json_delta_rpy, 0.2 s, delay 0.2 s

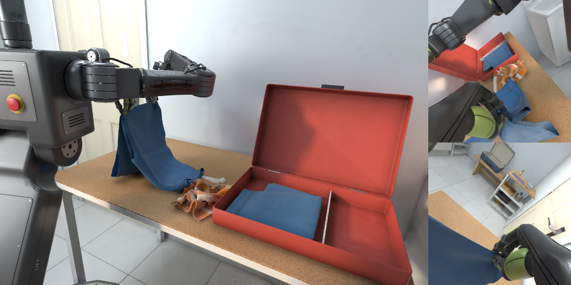R 508 -169 288, 0 0 -100, 23 97 -1, 0, tips 17 48 121, 25 57 126, 5 53 124, -12 49 122, -27 51 110. L 296 -131 289, 0 0 -100, 20 98 0, 0, tips 18 -46 121, 22 -59 126, 5 -53 124, -13 -51 122, -27 -53 109. Base. Camera -595 -616 501, 94 13 -33, 15 -99 4

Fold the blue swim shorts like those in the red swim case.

{"right": {"position": {"x": -2.5, "y": -10.5, "z": -27.4}, "rotation": {"roll": 0.3, "pitch": -0.3, "yaw": -0.1}}, "left": {"position": {"x": -2.5, "y": -10.2, "z": -27.9}, "rotation": {"roll": -0.6, "pitch": 0.2, "yaw": 0.0}}}
